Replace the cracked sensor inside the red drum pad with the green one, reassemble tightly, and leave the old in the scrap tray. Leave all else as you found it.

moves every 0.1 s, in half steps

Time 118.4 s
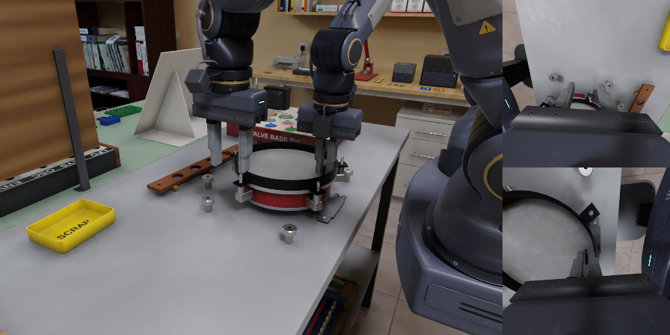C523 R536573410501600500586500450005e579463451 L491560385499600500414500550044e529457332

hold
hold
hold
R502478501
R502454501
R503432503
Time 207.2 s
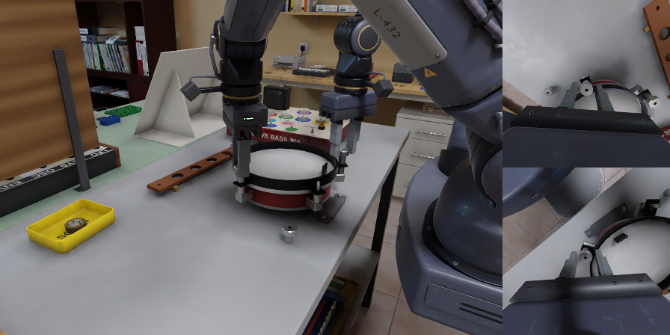C523 R548569424500600500418500442034e598451438 L495568401500600500465500594034e510472334

R503498499498380499500 L502498501500380500500
R502500501500380500500 L502500501500380500500e515486518
R502500501500382500500 L500498500500380500500
R503498499500380500500 L503498499500380500500
R503498499500382500500 L503498499498382499500
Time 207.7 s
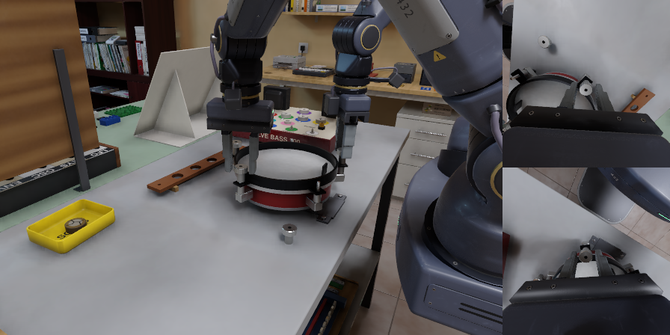C523 R548568424501600500517500401034e597453447 L495568401500600500400500509034e516467339

R502500501500384500500 L503500499498382499500
R502500501500380500500 L502498501499380502500
R503500499500382500500 L503498499499382502500
R503500499500382500500 L503498499500384500500
R500500500500382500500 L503500499500382500500e514492515
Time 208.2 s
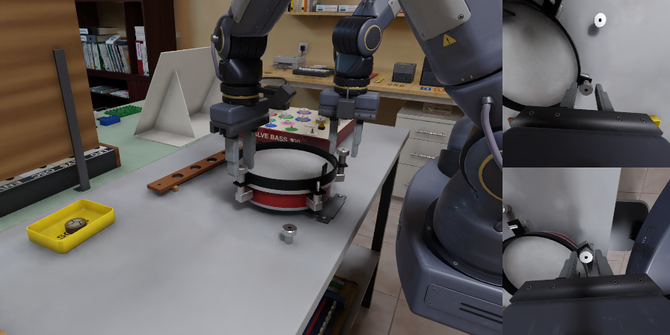C523 R548569424501600500596499472034e596456454 L495568401500600499448500415034e521463344

R500498500500380500500 L502500501500378500500
R503498499500380500500 L502500501500380500500
R503498499500380500500 L502498501500382500500
R503500499500380500500 L501498498500380500500
R502500501500382500500 L501498498499382502500
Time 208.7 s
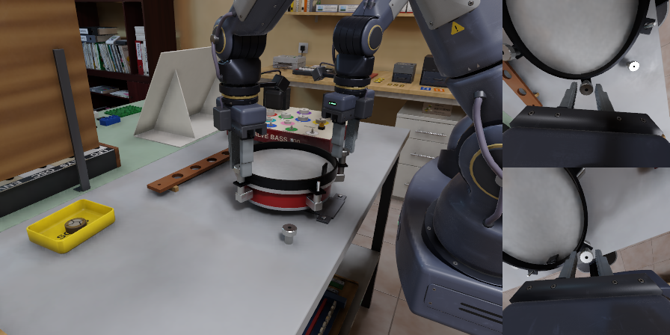C523 R548569424500600501566499575034e595460462 L494568401501600500556499417034e527460350

R500500500500382500500e493524538 L503498499499382502500
R501500498500382500500 L503498499500382500500
R501500498498378499500 L503500499500378500500
R503498499500378500500 L500500500500378500500
R502498501500388500480 L502498501499388502480
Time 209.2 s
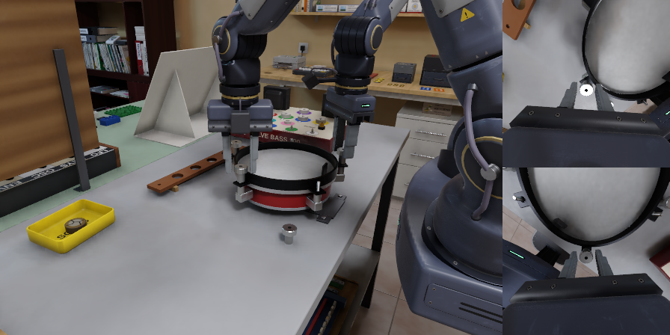C523 R548568424499600500463499593034e594467471 L495568401501600500599499513034e534458358

R503500499500432500500 L503498499499432502500
R501500498500474500500
hold
L501498498500500500500
hold
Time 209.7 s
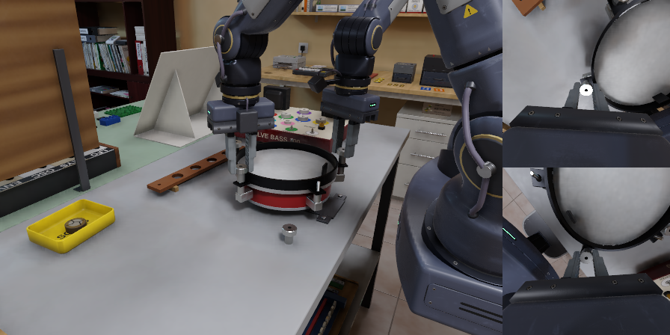C523 R548569424500600500444500583023e593469473 L495568401500600500594500533023e536457360

R502498501500510500500 L501498498500508500500
R502498501500550500500 L503498499500550500500
R502498501500594500500 L503500499500596500500e472504469
R503498499500616500500 L501500498501616498500
R503498499500622500500 L501498498501620498500
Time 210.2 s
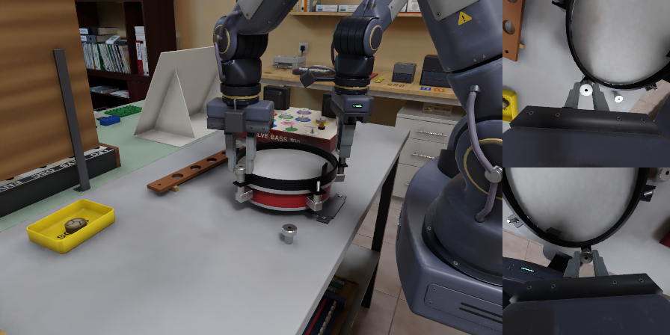C523 R548569424500600500510500599023e594465469 L495568401500600500594500465023e532458355

R503498499500620500500 L501498498500620500500
R503498499500620500500 L501500498500620500500
R503498499500620500500 L501500498500620500500
R503498497500620500500 L501500498500618500500
R503498497500622500500 L501500498501620498500
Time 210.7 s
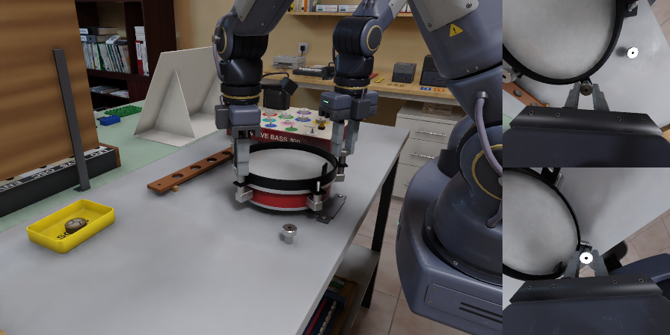C523 R548569425500600500595500532023e596459460 L495568401500600500508500400023e526460348

R501498496500618500500 L501500498501618498500
R501498496500616500500 L500500500500618500500
R501498496500618500500 L500500500500620500500
R501498496500620500500 L500500500500620500500
R499498496500618500500 L500500500500618500500e474518478
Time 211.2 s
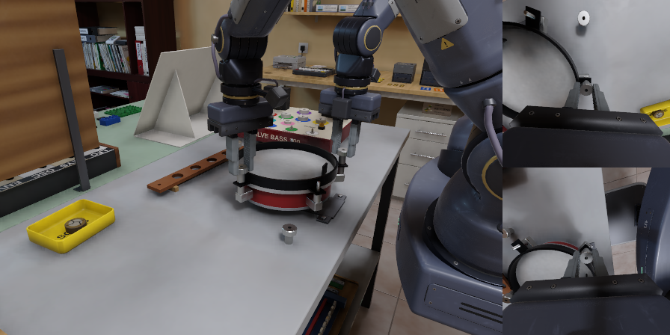C523 R548569425500600500571500430023e597455453 L495569401500600499414500449023e520464343

R499498497500618500500 L500500500500618500500
R499498497500622500500 L500500500500620500500
R499498497500620500500 L502500501500620500500
R499498497500618500500 L502500501500620500500
R499498497500618500500 L502500501500618500500
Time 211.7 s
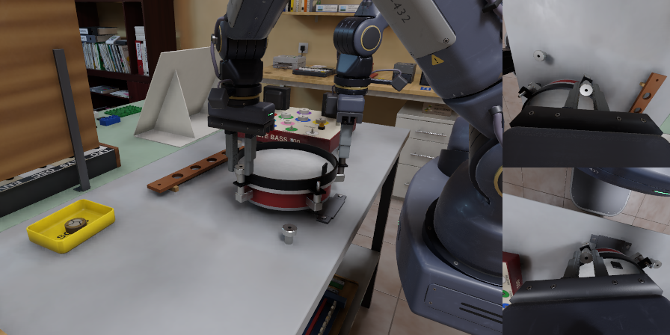C523 R549569424500600500468500405023e597452445 L495569401499600500416500555023e514468337

R498498499500620500500 L502500501500620500500
R498498499500622500500 L502500501500622500500e475526479
R498498499500620500500 L502500501500620500500
R498498499502620501500 L503500499500620500500
R500498500502620501500 L503500499500622500500
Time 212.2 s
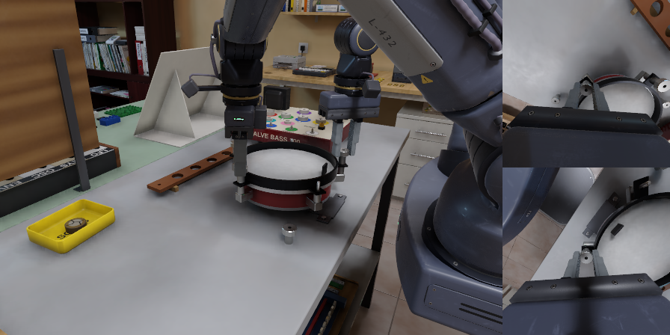C523 R548569424500600499401500488023e598450436 L495569401499600500514500599023e508474332

R500498500500618500500 L503500499500618500500
R500498500502620501500 L503500499500620500500
R500498500502622501500 L503500499500622500500e475532485
R502498501502610501500 L503500499500610500500
R502498501502568501500 L503498499500568500500
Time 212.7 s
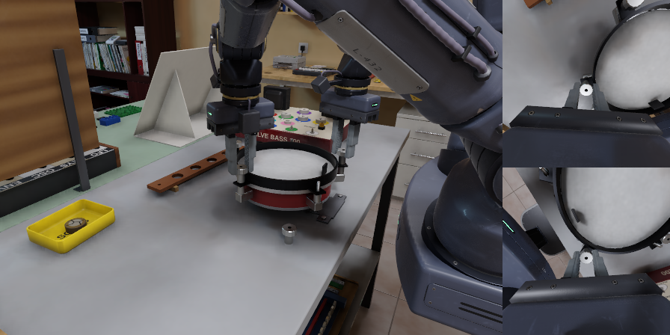C523 R548569424500600500441500580023e598449425 L495569401500600501593500537023e503481328

R502498501500524500500 L503498499500524500500
hold
L503498499500500500500
hold
R502498501500500500511 L503498499500500500511
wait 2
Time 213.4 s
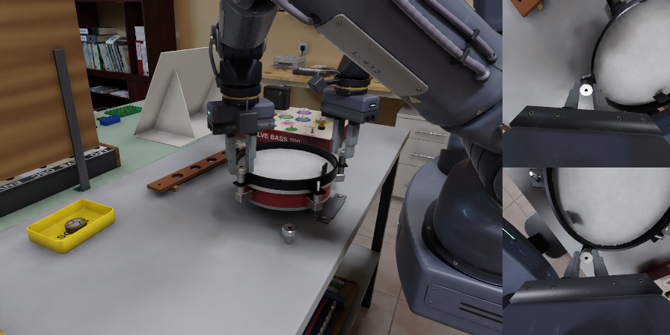C523 R548569424500600500445500583023e598449424 L495569401500600501595500532029e502482328

L503498499500498500500
hold
L502500501
R503500499500492500500 L502500501500492500500
R503500499500450500500 L502498501500450500500
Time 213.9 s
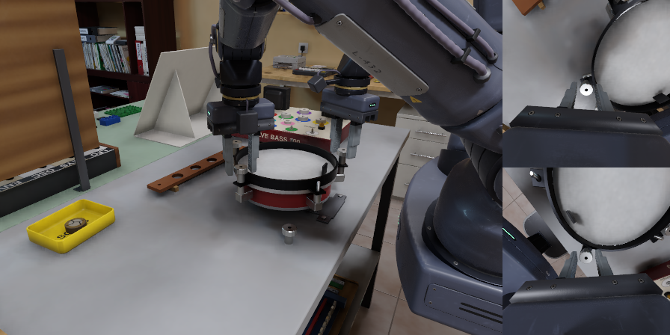C523 R548569424500600500443500582034e598449425 L495569401500600501594500535034e502482328

R503498499500404500500 L502498501500404500500
R502498501500386500500 L502498501499386502500e516478514
R502500501500382500500 L503498499500382500500
R502500501500382500500 L501498498500382500500
R503498499499382502500 L500498500500380500500
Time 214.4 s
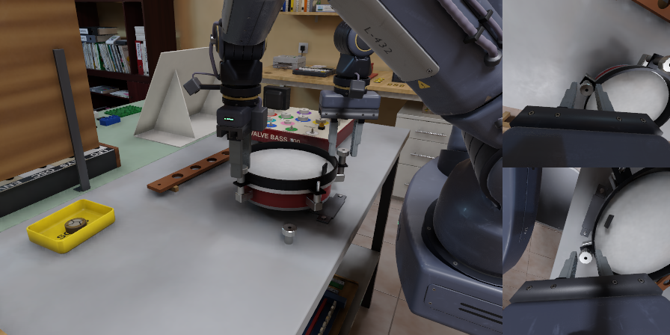C523 R548569424500600500400500495034e597450434 L495569401500600500520500598034e507475331

R503498499500380500500 L502498501500380500500
R503498499500380500500 L503498499500382500500
R502500501500380500500 L503498499500380500500
R504500501500382500500 L502498501500380500500
R503498499500382500500 L503498499498382499500e515486518
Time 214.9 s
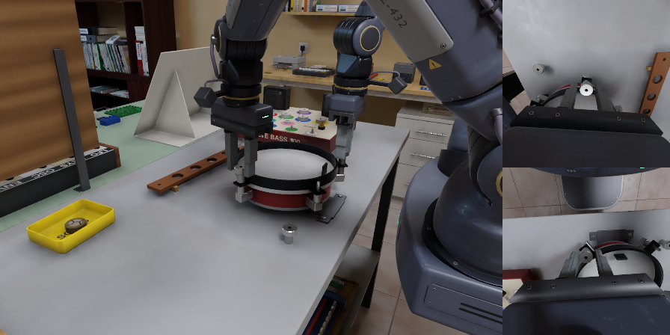C523 R548569424500600500463500407034e597452444 L495569401500600500420500560034e513469337

R501498498500382500500 L503498499498382499500
R502500501500382500500 L503500499500382500500
R502500501500382500500 L502500501499380502500
R503498499500380500500 L502498501500378500500
R503498499500382500500 L501498498500382500500
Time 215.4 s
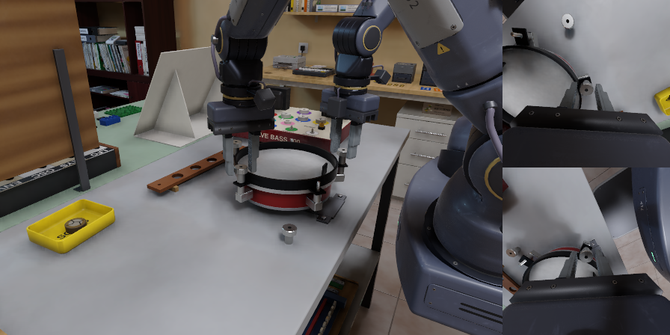C523 R548569424500600500567500426034e597455451 L495569401500600500411500454034e519465342

R503500499500382500500 L501498498500382500500
R502500501500382500500 L503498499500382500500
R502500501500380500500 L502498501500380500500
R500500500500380500500 L502500501500380500500e516492520
R501498498500382500500e493520533 L503500499500382500500
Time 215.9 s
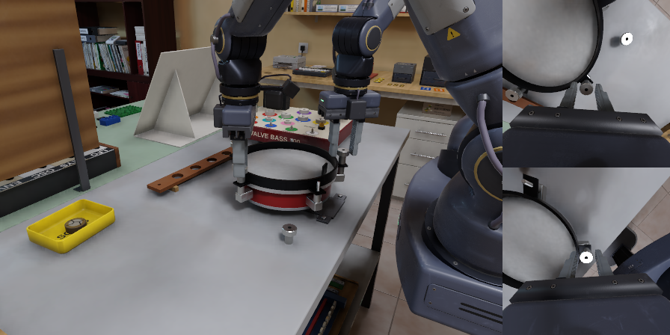C523 R548569424500600500596499527034e596459459 L495569401501600500502500400034e524461348

R501498498500380500500 L503498499500380500500
R502500501500380500500 L503498499500382500500
R503500499500380500500 L503498499500380500500
R503500499500382500500 L502498501500382500500
R503498499499382502500 L502498501500382500500
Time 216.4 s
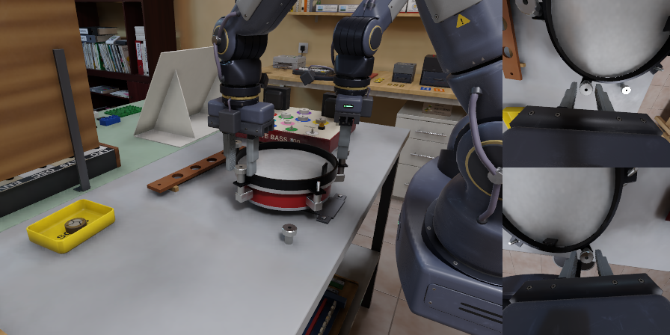C523 R548569424500600501517499599034e594464467 L495569401501600501591500459034e531458354

R503498499500380500500 L501500498500382500500e523496527
R501500498500390500480 L501500498499390502480
R501500498500430500500 L501498498499428502500
R502498501500474500500 L502498501500474500500
hold
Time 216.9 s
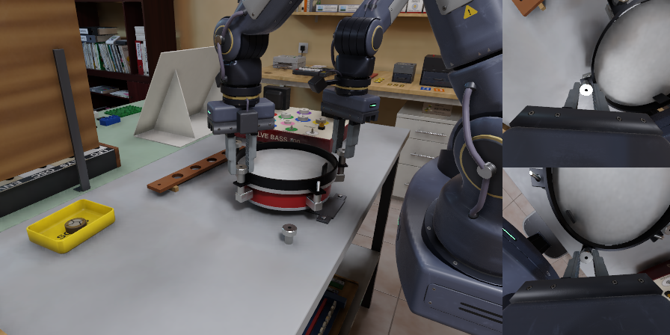C523 R548569424499600500444500583024e593469473 L495569401500600501594500533024e536457359

hold
hold
R501498498500510500500 L501500498500510500500
R501500498500550500500 L503500499500550500500
R501500498500594500500 L503500499500594500500
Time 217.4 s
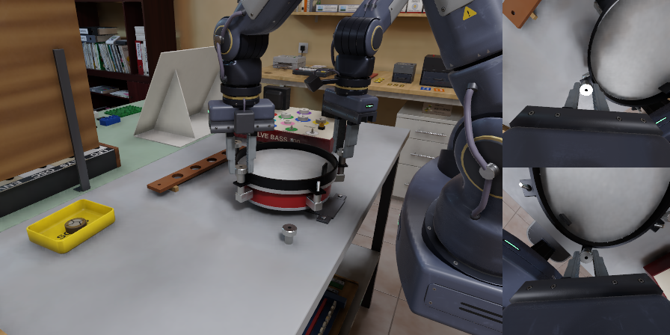C523 R548569424500600500467500594023e593468472 L495569401500600501600500508023e535457358

R501500498500616500500 L503500499500616500500
R503500499500620500500 L501500498500620500500
R503500499500620500500 L501500498500620500500e468510470
R503500499500618500500 L501500498500618500500
R501500498500620500500 L501500498500620500500
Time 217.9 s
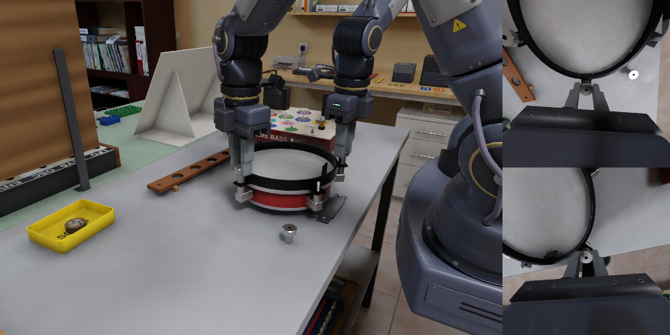C523 R548569424500600500571500571023e595461464 L495569401500600500551500414023e528459351

R501500498500620500500 L501500498500620500500
R501500498500618500500 L501500498500618500500
R501500498500620500500 L501500498500620500500
R501500498500622500500 L501500498500620500500
R501500498500618500500 L500500500500618500500
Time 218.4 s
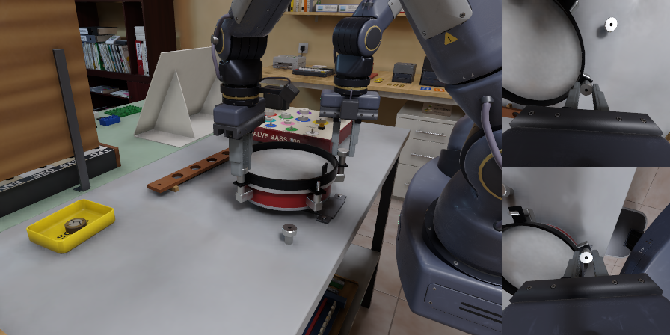C523 R548569424500600500595500468023e596457456 L495569401500600500445500416023e522462345

R501500498500620500500 L500500500500622500500
R501500498500620500500 L500500500500620500500e474518478
R501500498500620500500 L500500500500620500500
R501500498500620500500 L500500500500620500500
R501500498500620500500 L500500500500620500500
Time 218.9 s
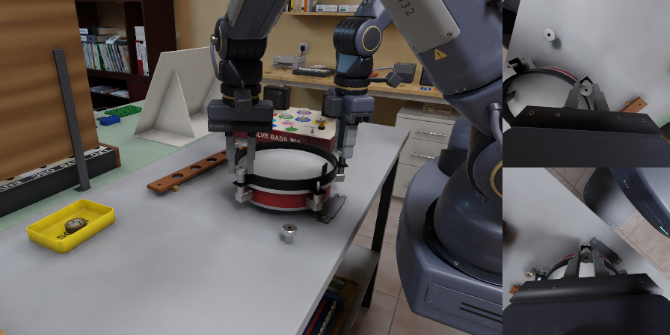C523 R548569424500600499511499401023e597453448 L495569401500600500401500514023e516467339

R501500498500620500500 L502500501500620500500
R499500497500620500500 L502500501500618500500
R501500498500620500500 L502500501500620500500
R501500498500620500500 L502500501500620500500e475526479
R500500500500618500500 L502500501500620500500
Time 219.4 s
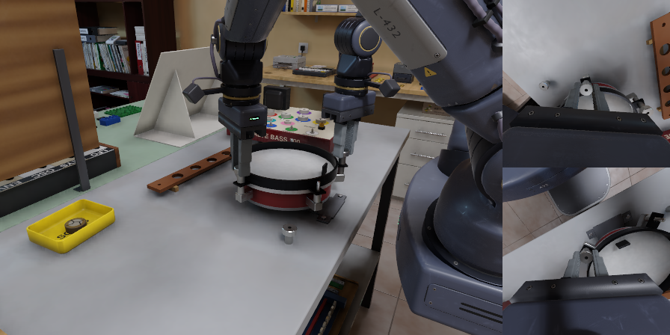C523 R548569424500600500415499447023e597451439 L495569401499600500470500595023e510472334

R500500500500618500500 L503500499500620500500
R500500500500618500500 L503500499500618500500
R500500500500620500500e498496470 L503500499500618500500
R500500500500618500500 L503500499500618500500
R500500500500618500500 L503500499500618500500
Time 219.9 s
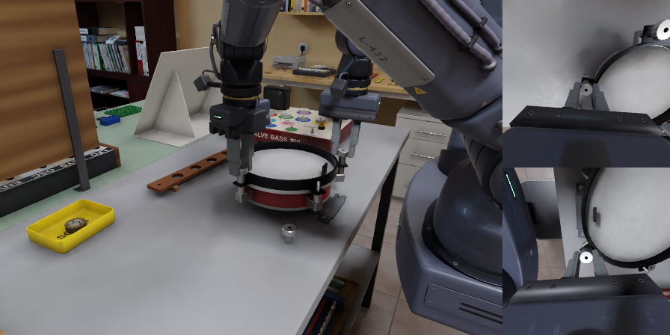C523 R548569424499600500415500553023e598449431 L495569401499600500573500569023e505478330

R500500500500612500500 L503500499500612500500e477532486
R500498500500570500500 L503500499500570500500
R500498500500526500500 L503500499500526500500
hold
hold
R501498498500498500511 L503500499500498500511
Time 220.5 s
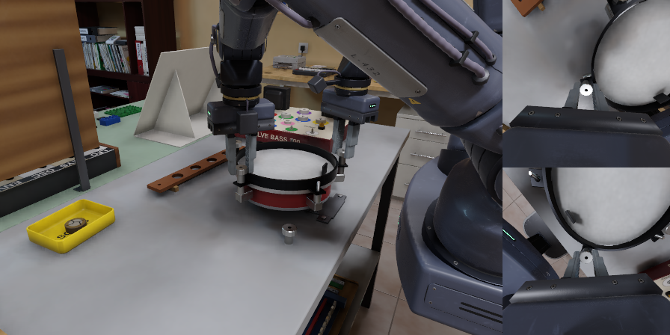C523 R548569424499600500445500583023e597449425 L495569401500600501595500532023e502483328

hold
hold
hold
R504500501500490500500 L502498501500492500500
R504500501500450500500 L502498501500450500500
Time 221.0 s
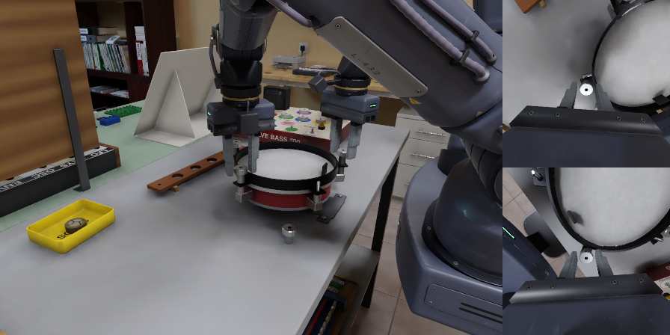C523 R548569424499600500439500579034e597449425 L495569401500600500592500539034e502482328

R502500501500406500500 L502498501500406500500
R502500501500384500500 L502498501500384500500
R503500499500382500500 L502498501500382500500
R503498499500380500500 L500498500500380500500
R502498501500382500500 L501498498500382500500
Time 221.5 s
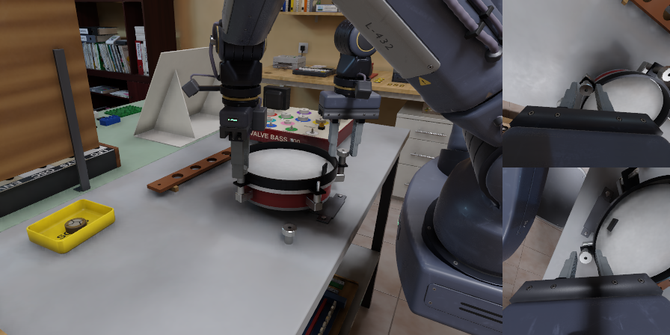C523 R548569424500600500401499483034e597450435 L494569401500600500509500600034e507475332

R502498501500382500500 L503498499500382500500e516482514
R503500499500382500500 L503498499500382500500
R503500499500382500500 L503498499499382502500
R503500499500378500500 L502498501499378502500
R502498501500380500500 L502498501500380500500
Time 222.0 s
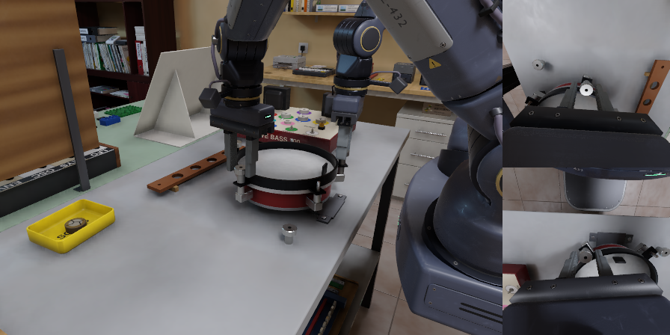C523 R548569424500600500472500404034e597452444 L495569401499600500414499552034e513469337

R502498501500380500500 L500498500500378500500
R502500501500380500500 L503498499500378500500
R503500499500380500500 L503500499500382500500
R503498499500380500500 L503500499500382500500e513490517
R502498501500380500500 L502498501500380500500
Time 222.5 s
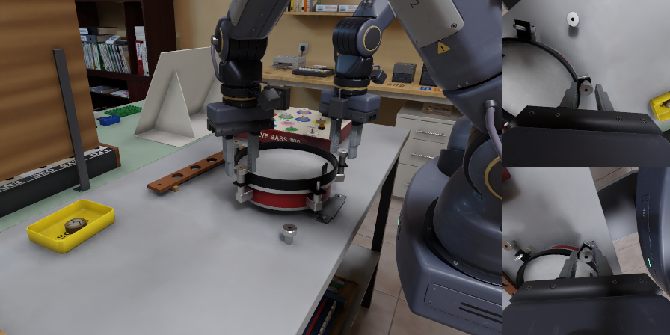C523 R548569424500600500575500433034e596455452 L495569401500600499417500445034e518465342

R502500501500380500500 L502498501500378500500
R503500499500382500500 L503498499500380500500
R503500499500382500500 L503498499500382500500
R501500498500382500500 L503498499500382500500
R500500500500380500500 L503498499500380500500
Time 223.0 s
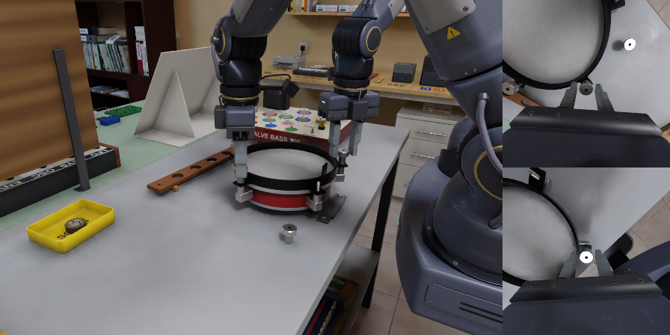C523 R548569424501600500592499538034e595459459 L495569401501600500514500401034e524461348

R500498500500380500500 L503500499500380500500
R502498501500382500500 L500500500500382500500
R503500499499380502500 L500498500500380500500
R503500499500382500500 L502498501499382502500e520494522
R503498499500378500500 L503500499499380502500
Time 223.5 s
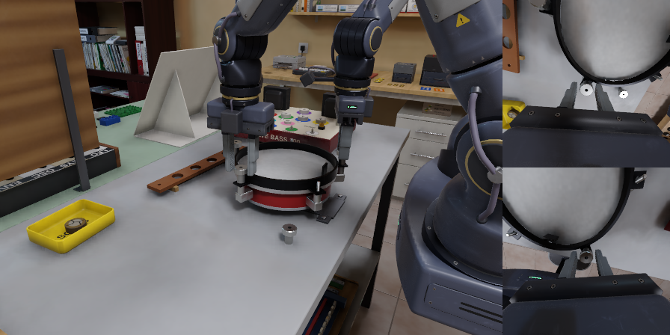C523 R548569424500600501505499600034e594464467 L495569401500600500595500470034e531458354

R501498498500382500500e493530538 L501500498500382500500
R501500498500390500480 L503498499500390500480
R501500498500430500500 L503498499500432500500
L501498498500476500500
R503498499
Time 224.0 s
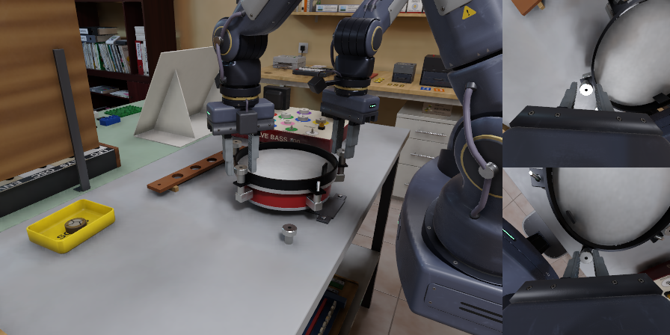C523 R548569424500600500444499583024e593469474 L495569401500600500594499533029e535457359

hold
R502500501500500500500
R502500501500508500500 L501500498499508502500
R502500501500550500500 L501500498500550500500
R502500501500596500500 L503500499500596500500
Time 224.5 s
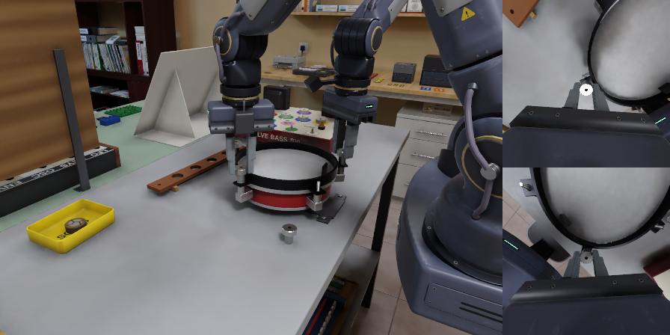C523 R548569424500600500466500594023e593468473 L495569401500600500600500509023e534458358

R503500499500618500500 L503500499500616500500
R503500499500622500500 L503500499500620500500
R503500499500618500500 L503500499500618500500
R503500499500618500500 L501500498500618500500
R503500499500618500500 L501500498501618498500
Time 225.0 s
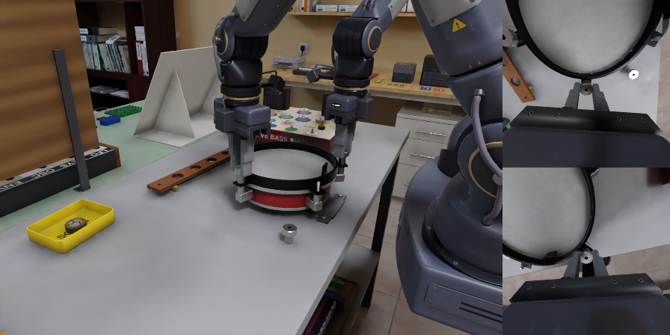C523 R548569425500600500570500572023e595462464 L495569401500600500552500414023e528459351

R503500497500618500500 L501500498501618498500
R503500497500622500500 L501500498500622500500e471516473
R501500496500618500500 L501500498500618500500
R501500496500618500500 L501500498500618500500
R501500496500618500500 L501500498500618500500
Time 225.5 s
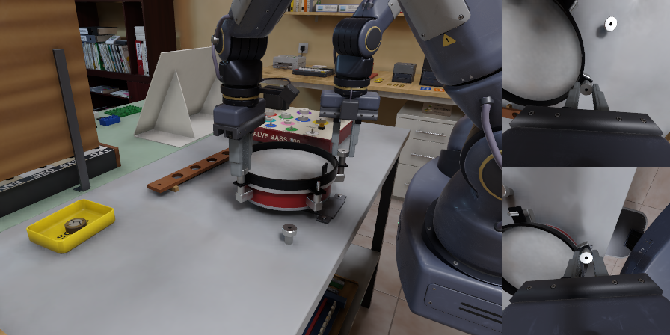C523 R548569425500600500595500467023e596457456 L495569401500600500445500417023e521463344

R501500496500620500500 L501500498500620500500
R499500496500620500500 L500500500500620500500
R499500497500618500500 L500500500500620500500
R499500497500618500500 L501500498500618500500
R499500497500620500500 L503500499500620500500
